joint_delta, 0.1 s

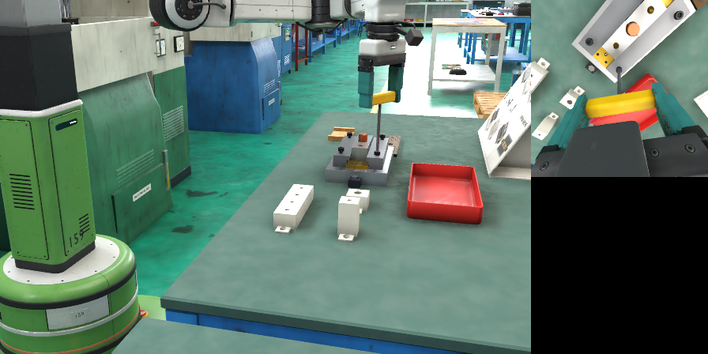R joints -46 86 81 99 -88 -99 160, 792 -31 179, 0 0 -100, 53 85 0, 83. Torso joints 387. Base. Camera 911 -1238 398, -28 91 -31, 96 29 -1

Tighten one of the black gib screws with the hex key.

R502504491498495491480490 B500500500
